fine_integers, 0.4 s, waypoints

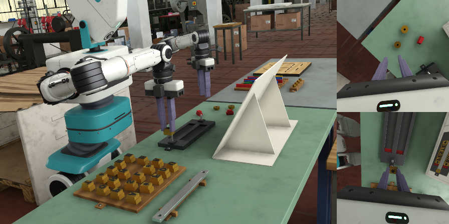R 395 -99 75, 0 -1 -100, 99 -12 0, 24. L 381 354 73, 0 1 -100, 75 -66 -1, 38. Camera 908 -1158 496, -41 86 -30, 91 40 -10
39491,-9947,7548,23400,20830,-163,2428,38086,35423,7267,-28525,-12986,17,3791

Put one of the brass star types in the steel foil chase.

42013,1207,7625,23499,20734,30,1510,38090,35407,7286,-28522,-13011,23,3791
